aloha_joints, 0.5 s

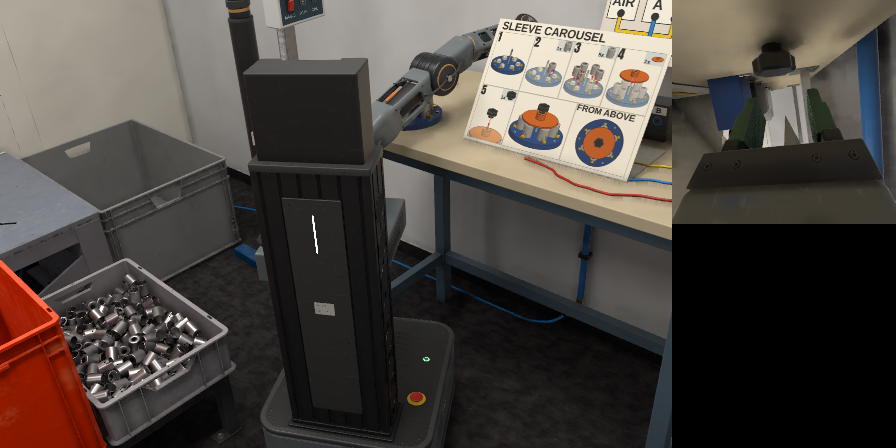R joints 36 59 32 -53 80 -96, 505 -501 916, -33 -73 -60, 91 -41 0, 50. Torso joints 307. Base. Camera -1342 -443 1543, 82 29 -50, 28 -96 -9
[0.623, 1.032, 0.563, -0.918, 1.395, -1.676, 0.54, 0.307, 0.000, 0.000, 0.000]

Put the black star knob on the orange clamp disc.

[0.621, 1.084, 0.557, -0.937, 1.417, -1.603, 0.54, 0.307, 0.000, 0.000, 0.000]
